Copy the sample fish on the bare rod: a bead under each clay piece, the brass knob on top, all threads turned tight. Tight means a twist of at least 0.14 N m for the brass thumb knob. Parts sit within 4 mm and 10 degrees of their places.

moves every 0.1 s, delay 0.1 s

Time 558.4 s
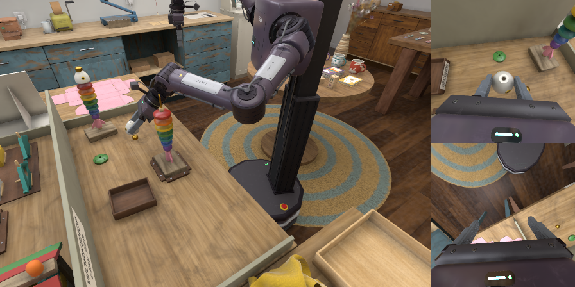C538 R458585554500600501513501401110e513508610 L421628435432570478470500595048e527581400

L510448497500501500500
L515449494e501478490
L521452490500501500500e507469485
L526454488500502499500e515463479
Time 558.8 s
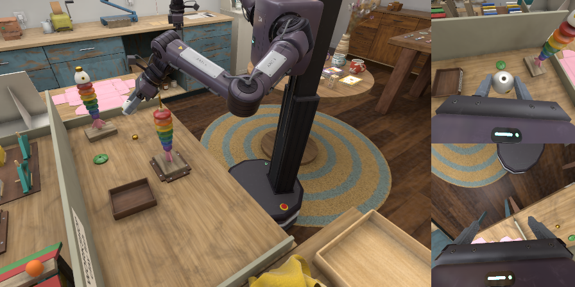C538 R458585554500600501513501401110e513508610 L425606433432570479471500596048e525574399

L530458486500503499500e524462477
L532461484500503499500e532465475
L534464483501503499500e538469478
L536467482500503500500e545473480
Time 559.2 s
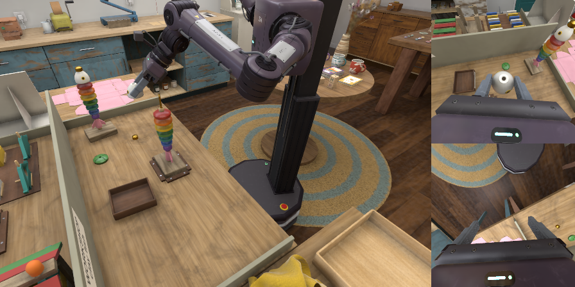C538 R458585554500600501513501401110e513508610 L437587426431570482475501597048e533558391

L538479480e549481482
L537491481500501499500e553491484
L531501484501501499500e545500489
L522506489e536505493
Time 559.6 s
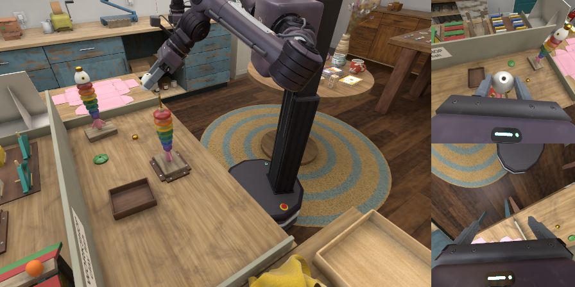C538 R458585554500600501513501401110e513508610 L452578417431570484478501597048e552549384

L512506495
L504501501
hold
hold
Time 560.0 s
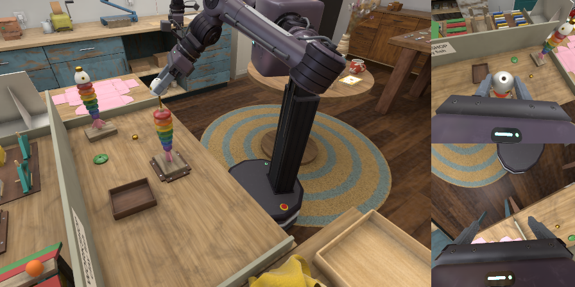C538 R458585554500600501513501401110e513508610 L458580413431571485478500598048e560549382

hold
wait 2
L502499503
hold
hold
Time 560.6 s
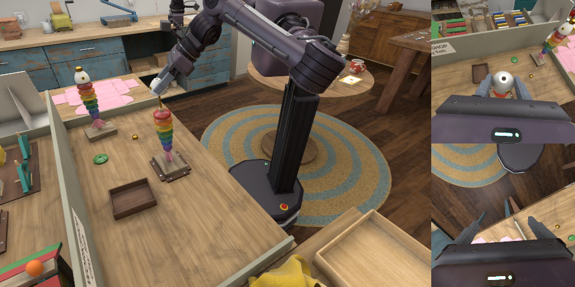C538 R458585554500600501513501401110e513508610 L458579413431571484478500598048e560549382

hold
L501502503
L501505503
L501508503
L501511503
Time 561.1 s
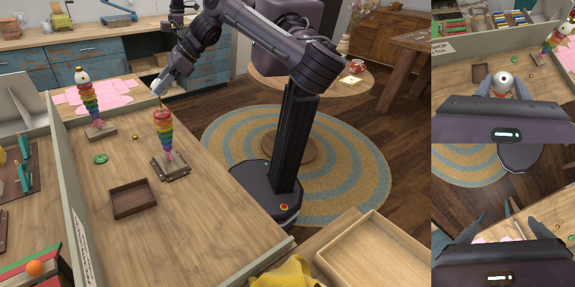C538 R458585554500600501513501401110e513508610 L458580413431571484478500598048e560550382

L501519503
L502524502500502500500
L502517503500508500500
L502507503500513500500
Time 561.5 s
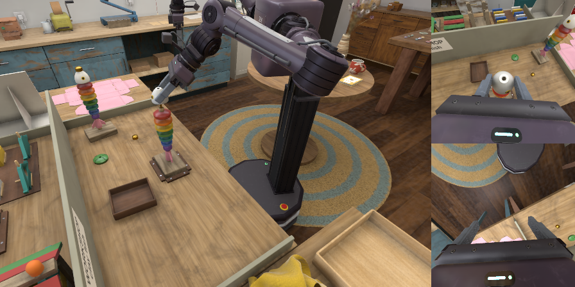C538 R458585554500600501513501401110e513508610 L458588413431571485479500598048e563551382

L502504503500512500500
L501505503500509500500
L501508503500505500500
L501509503500502500512
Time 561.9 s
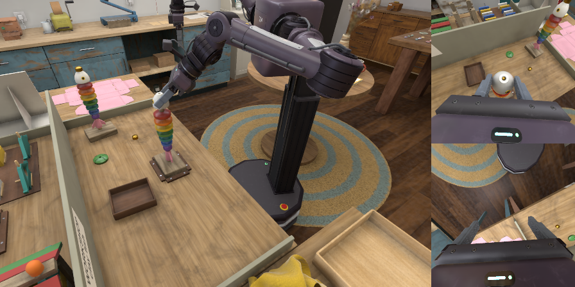C538 R458585554500600501513501401110e513508610 L458591414429571497496500600048e571553381

L501505503
hold
L502500502
hold
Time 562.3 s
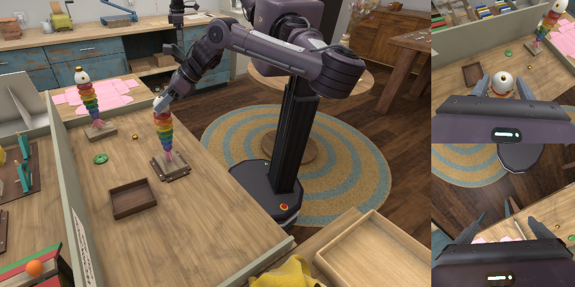C538 R458585554500600501513501401110e513508610 L458594414429571498498500600060e572553381

hold
hold
hold
L512496503
L525491504500500500480
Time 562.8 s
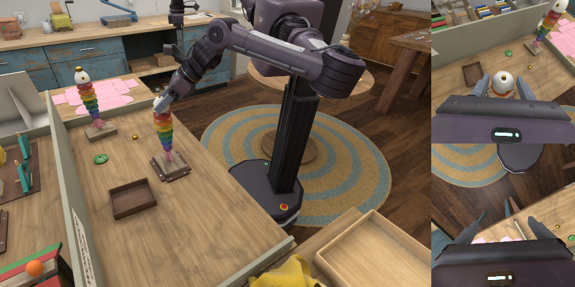C538 R458585554500600501513501401110e513508610 L459594414429571498498500600060e572553381

L537488508
L540492514500499500500
L522509525500498500500
L499527534500498500500
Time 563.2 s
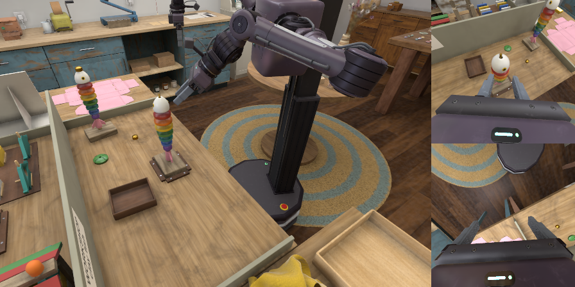C538 R459585554500600501513501401110e513508610 L474591418429570497496501600040e584553383

L485536538500498499500
L482537538500497499500
L483535537
L483534537500498500500e454509505
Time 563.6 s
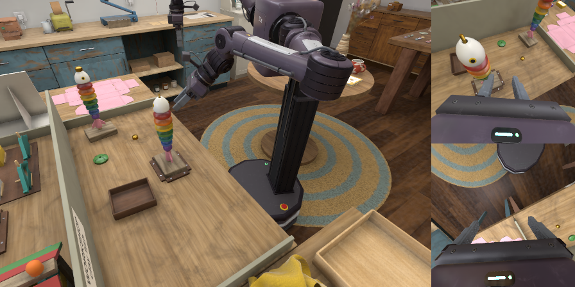C538 R458586554500600501513501401110e513508610 L467606433430571495493500600040e566554381

L479534533500498500500e457511508
L474534529500498500500e461513512
L468534523500498500500
L464533517
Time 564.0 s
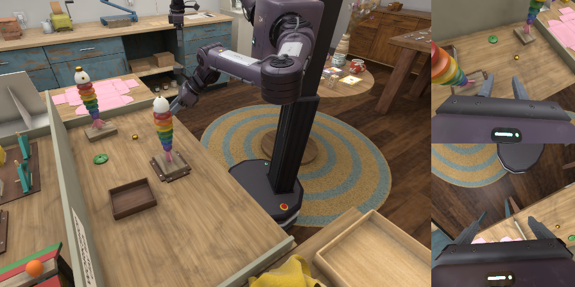C538 R458585555500600501513501401110e513508610 L456621446430571493490500599040e543559386

L461531512500499500500
L459529509
L458528508
L458528508500499501500
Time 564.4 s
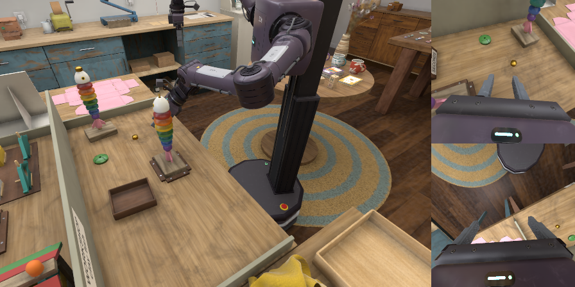C538 R458585554500600501513501401110e513508610 L438636450430571491488501599040e530566394

L458527508
L460526507
L467521505
L477514504501500500500e487504515
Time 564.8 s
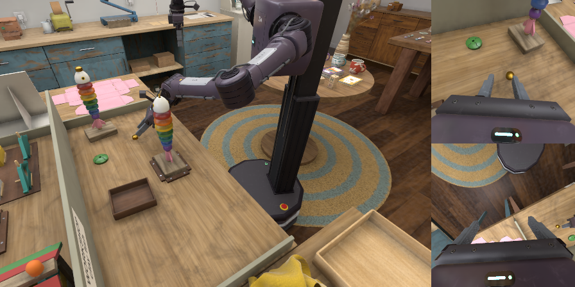C538 R458585554500600501513501401110e513508610 L420648453430571490487501599040e519572404

L489506502
L497500501
hold
hold
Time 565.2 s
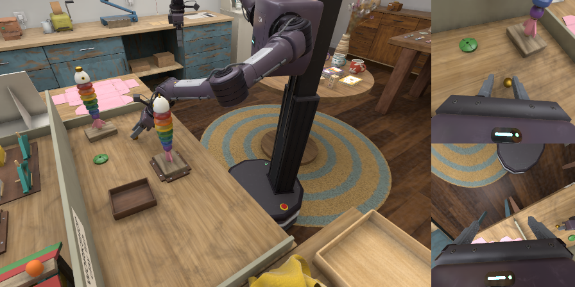C538 R458585554500600501513501401110e513508610 L415651453430571491487500599040e515573408

hold
hold
L501501500
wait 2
L501500501
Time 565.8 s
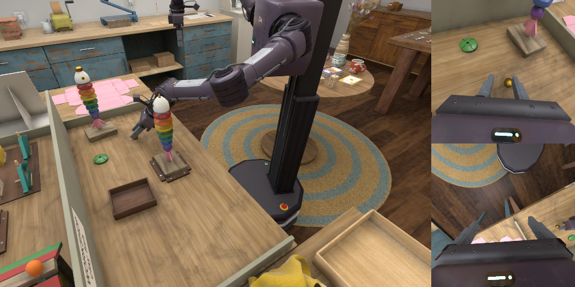C538 R458585554500600501513501401110e513508610 L415651453430571491487500599040e515573408

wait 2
L499500505
L497500509
L497500511
L497500509
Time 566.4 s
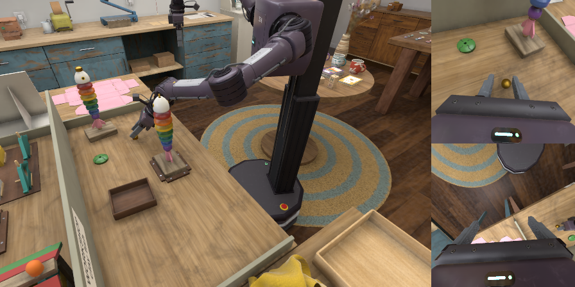C538 R458585554500600501513501401110e513508610 L414651455430571491487500599040e514574409

L499500506
hold
L501500501
hold
L501501501
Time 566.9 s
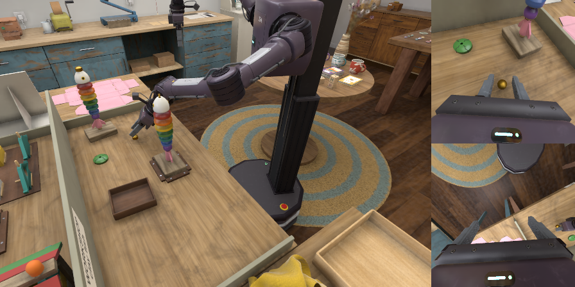C538 R458585554500600501513501401110e513508610 L413651457430571491487500599040e512574411

L501508501
L501514501
L501515501
L501512501
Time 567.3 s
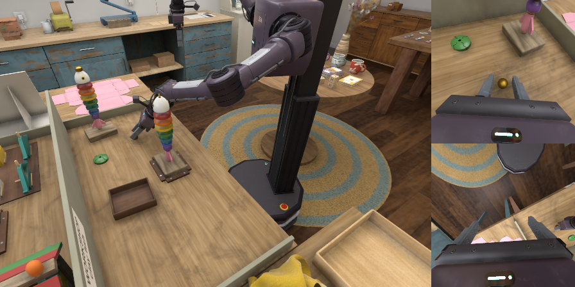C538 R458585554500600501513501401110e513508610 L413655457430571491487500599040e512576412

L502507501
hold
hold
L501500501499500500479
hold
